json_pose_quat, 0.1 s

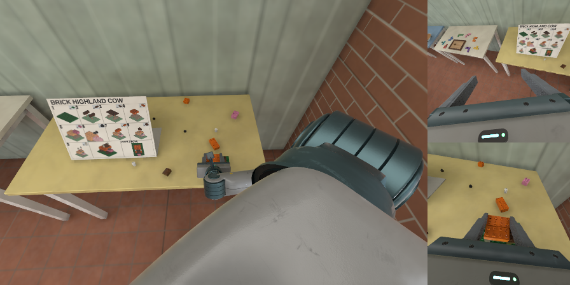R 417 -336 58, 60 -52 -61, -66 -75 0, 62. L 461 399 594, 68 -3 -73, -24 -95 -18, 128. Base. Head -43 55. Camera 104 -47 780, 42 -39 -82, -68 -73 0
{"right": {"position": [0.417, -0.336, 0.058], "rotation": [0.156, 0.838, -0.317, 0.415], "gripper": 0.062}, "left": {"position": [0.461, 0.399, 0.594], "rotation": [0.041, -0.919, 0.147, -0.364], "gripper": 0.128}, "base": [0.000, 0.000, 0.000], "head": [-0.751, 0.960]}

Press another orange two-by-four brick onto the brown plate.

{"right": {"position": [0.417, -0.336, 0.045], "rotation": [0.154, 0.842, -0.318, 0.408], "gripper": 0.052}, "left": {"position": [0.462, 0.399, 0.594], "rotation": [0.042, -0.919, 0.148, -0.363]}, "head": [-0.748, 0.960]}
